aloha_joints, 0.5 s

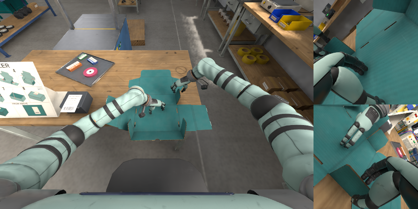R joints 58 38 -52 66 116 -74 -49, 554 -130 868, 10 0 -99, -2 100 0, 33, tips 13 16 104, 18 62 105, 3 62 105. L joints 40 23 -46 90 71 -70 2, 449 0 815, 1 0 -100, -37 93 0, 62, tips 13 -1 105, 17 -76 105, 3 -76 105. Torso joints 287. Base. Head 0 52. Camera 107 -1 1403, 55 0 -84, 0 -100 0
[0.690, 0.406, -0.811, 1.566, 1.232, -1.224, 0.032, 0.77, 0.013, -0.001, 0.105, 0.017, -0.076, 0.105, 0.003, -0.076, 0.105, 1.011, 0.659, -0.906, 1.146, 2.028, -1.285, -0.848, 0.41, 0.013, 0.016, 0.104, 0.018, 0.062, 0.105, 0.003, 0.062, 0.105, 0.287, 0.000, 0.000, 0.000, 0.000, 0.908]

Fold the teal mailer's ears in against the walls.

[0.683, 0.402, -0.814, 1.551, 1.229, -1.212, 0.015, 0.52, 0.013, -0.011, 0.105, 0.017, -0.071, 0.105, 0.004, -0.074, 0.106, 1.015, 0.656, -0.905, 1.137, 2.031, -1.289, -0.850, 0.21, 0.013, 0.023, 0.104, 0.018, 0.052, 0.105, 0.003, 0.052, 0.105, 0.287, 0.000, 0.000, 0.000, -0.002, 0.905]
